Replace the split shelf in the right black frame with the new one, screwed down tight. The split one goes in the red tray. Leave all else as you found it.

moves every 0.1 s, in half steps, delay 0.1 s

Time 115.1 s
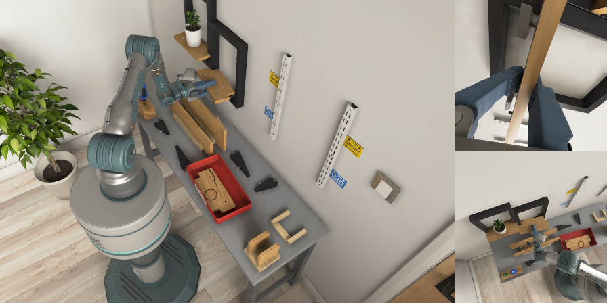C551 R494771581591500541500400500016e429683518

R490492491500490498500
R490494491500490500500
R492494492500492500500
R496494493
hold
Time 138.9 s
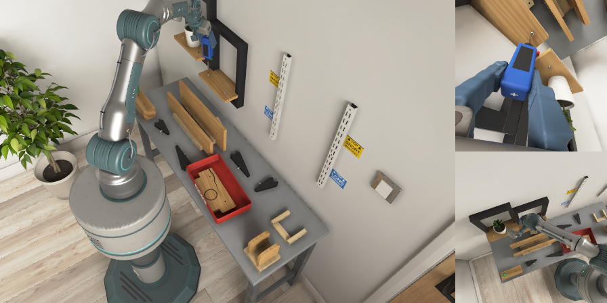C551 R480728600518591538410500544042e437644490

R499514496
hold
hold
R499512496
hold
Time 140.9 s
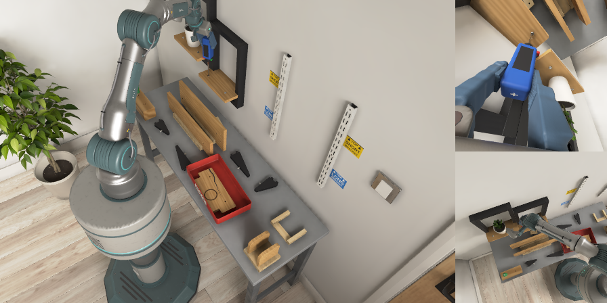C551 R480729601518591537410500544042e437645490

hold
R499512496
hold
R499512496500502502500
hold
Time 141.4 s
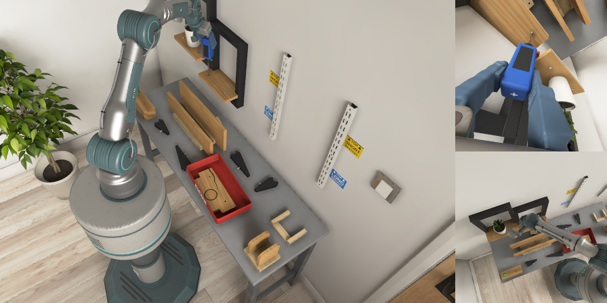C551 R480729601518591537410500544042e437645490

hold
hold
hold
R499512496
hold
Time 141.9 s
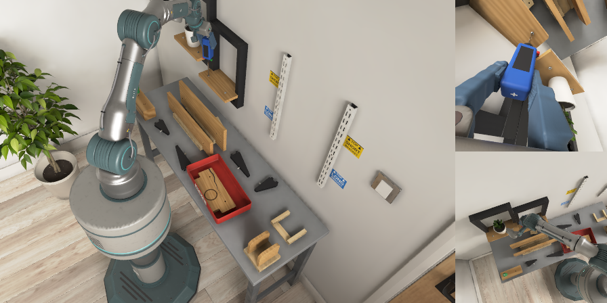C551 R480729601518591538410500544042e437645490

hold
hold
R500496498500500500500
hold
hold
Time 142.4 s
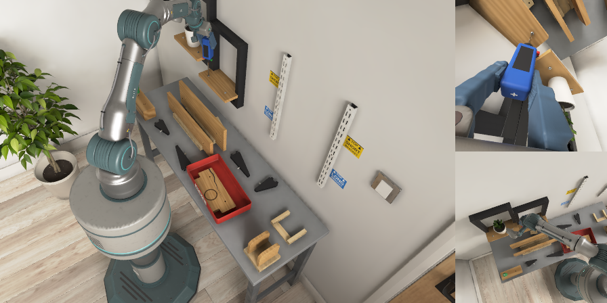C551 R480729601518591538410500543042e437645490

R499496496
hold
hold
R497484495500498500500
R489464493500496498500
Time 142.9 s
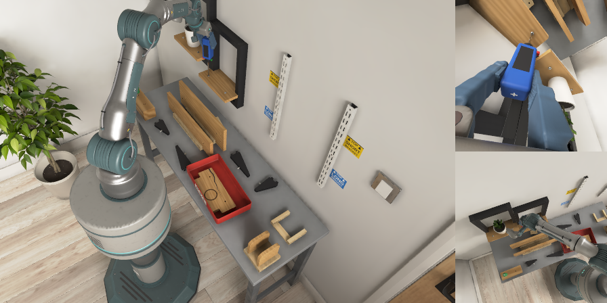C551 R480729601518591538410500543042e437644490

R458450486501482496500
R416460474501460494500
R388478469504448493500
R377492471504446493500
R380518477501450496500
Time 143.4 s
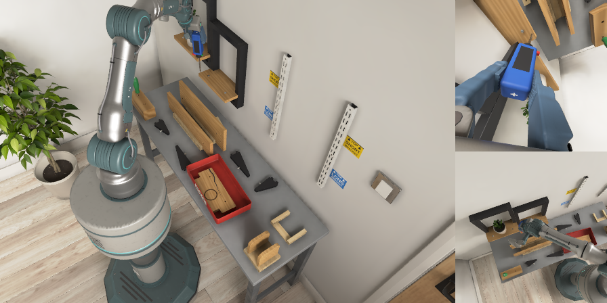C551 R461722596510589544401504514042e428634479

R386542487498456500500
R390562494495464503500
R394572497495468505500
R396574498495470505500
R398572498495470503500
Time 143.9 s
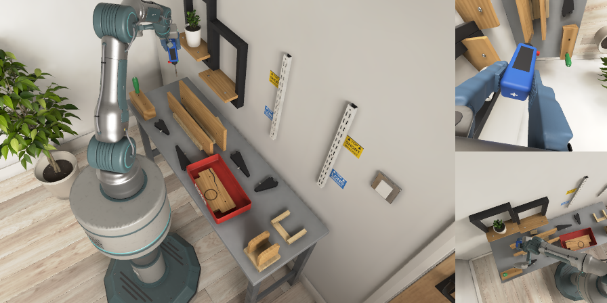C551 R434734594495590544402503481042e423635481

R398574498497470503500
R398574498497472503500
R398574498500472502500
R398574498500472500500
R406572498500474500500
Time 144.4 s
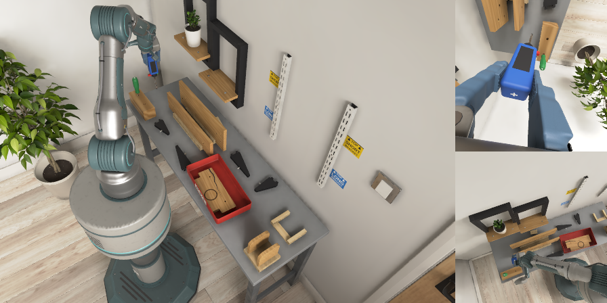C551 R407755595482591538410500456042e416642491

R418570497500478502500
R445562497501486502500
R474550496502492500500
R495530497
hold
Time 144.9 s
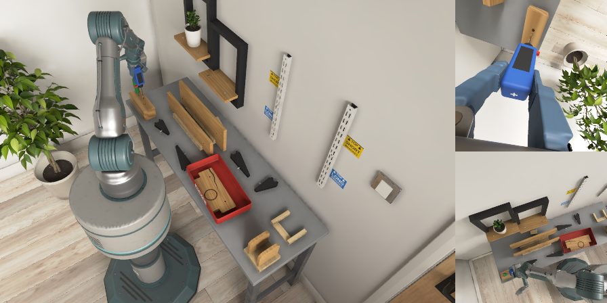C551 R389773595475591534419500441042e409651501

R500498498
hold
hold
R500506498
R500522500
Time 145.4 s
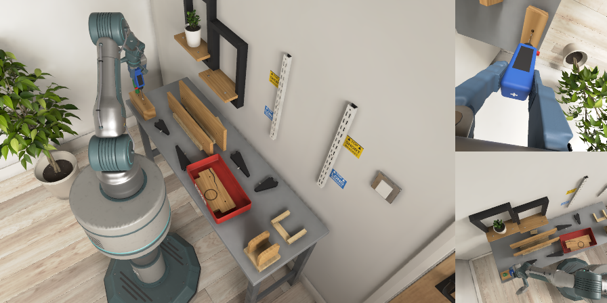C551 R388775595475591534419500441042e409652502

R500540502
R500552502
R500562498
R500566498
R499556496
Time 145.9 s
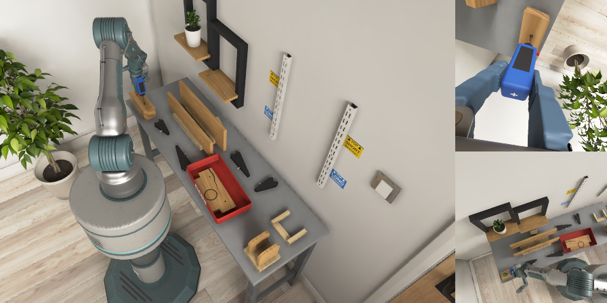C551 R388789596475591534419500441042e408660507

R499538496502500500519
R501518496
R500504498
R501500496
hold
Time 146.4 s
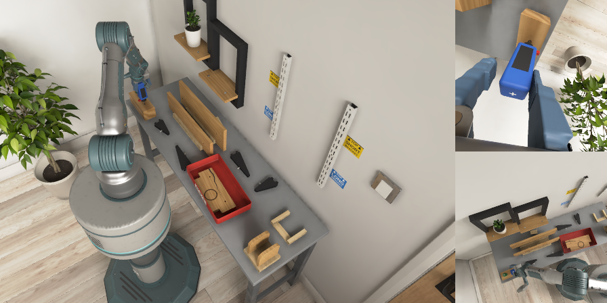C551 R388797596475590535419501441061e408666511

hold
R499494496
R496476493
R490454489500498500494
R485428486499490496500
R481416485501478488483
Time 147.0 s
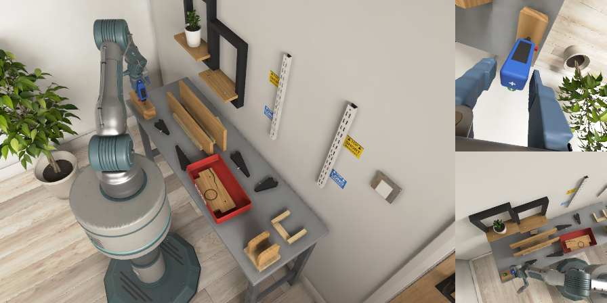C551 R387791594475590534420501440059e408662509

R474432481503464480500
R469458476502452474490
R467478476503446470500
R471486477502446467493
R474498479502448467500
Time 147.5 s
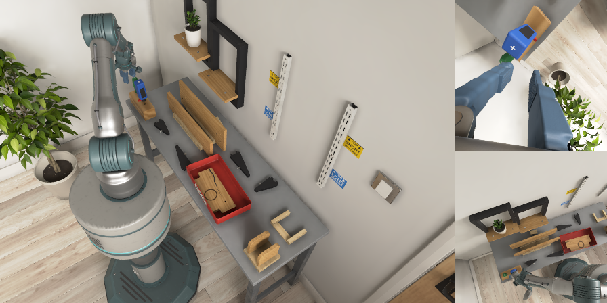C551 R379778589483594528451517414030e402653502

R481512483500448467497
R490536489496448466500
R498554493494450466500
R503570497494450464500
R509576498492450463497
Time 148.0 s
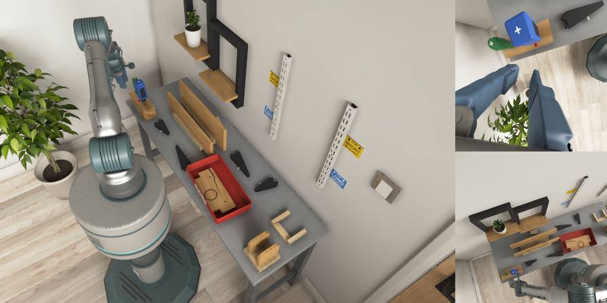C551 R376787587501598521503521402024e394658504

R508578500492450463500
R510576502492450465500
R510574500492452465500
R514568503493458468500
R519554509497474479500
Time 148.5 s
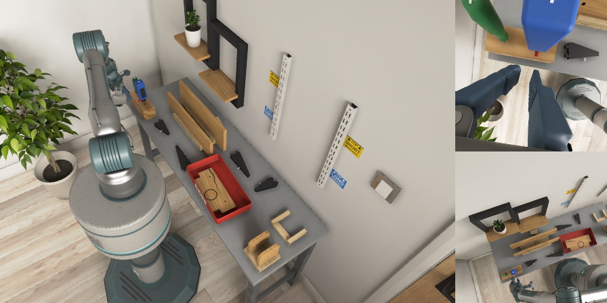C551 R379810588525595519554502416021e383679514

R523536514500488492500
R525518514
R520508513
R516502510
R517502508
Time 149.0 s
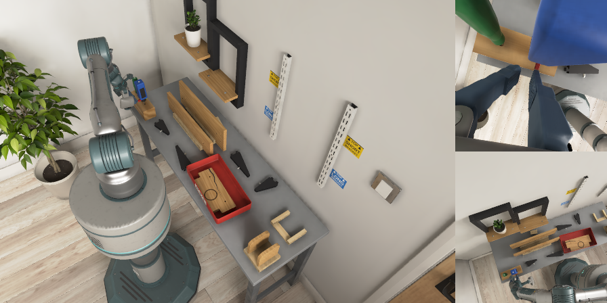C551 R384816592528594520559500419021e385685516

hold
hold
R500496498
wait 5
R499496498
hold
hold
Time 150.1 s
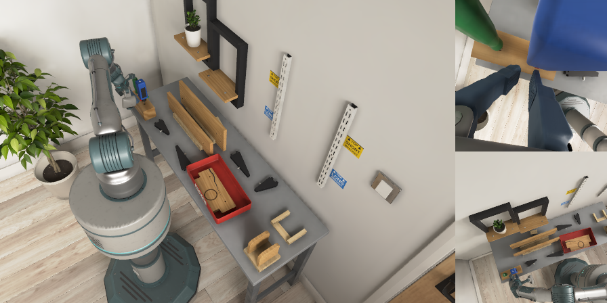C551 R386817593528594520559500419021e386686517

R500496498
hold
R499494496
R487486487
R475472475500500500514
R476452463
R486436454500500500537
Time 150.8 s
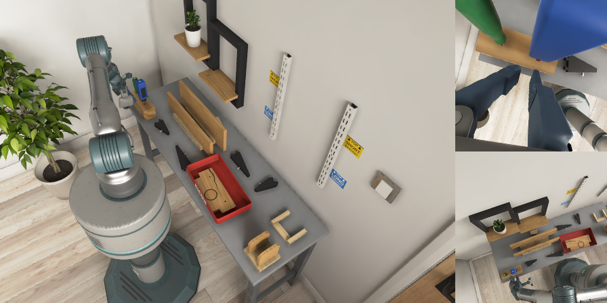C551 R382813590528594520559500419021e384683516

R498426448
R507422446498500500540
R511422445498500500500
R511426447498500500518
R510440457
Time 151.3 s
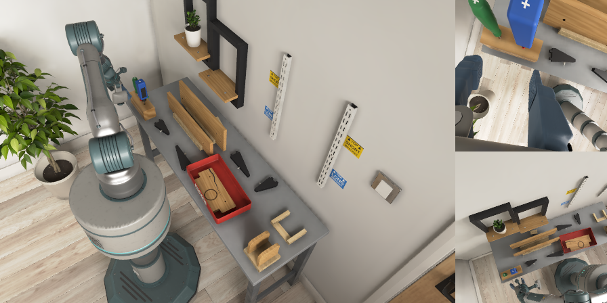C551 R383794577527594520559500420084e385663505

R507458471
R504478484
hold
hold
hold
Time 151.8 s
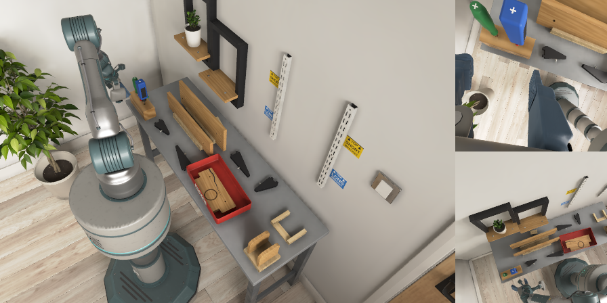C551 R384787572528594520559499419090e387655499

hold
hold
hold
hold
hold
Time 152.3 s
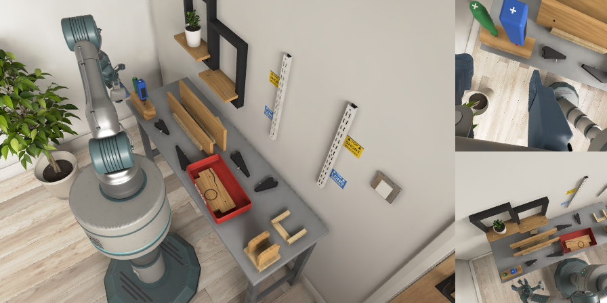C551 R384787572528594520559499419090e387655499

hold
hold
hold
hold
hold
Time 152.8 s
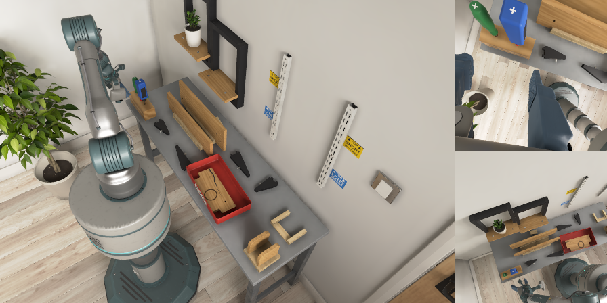C551 R384787572528594520559499419090e387655499

done
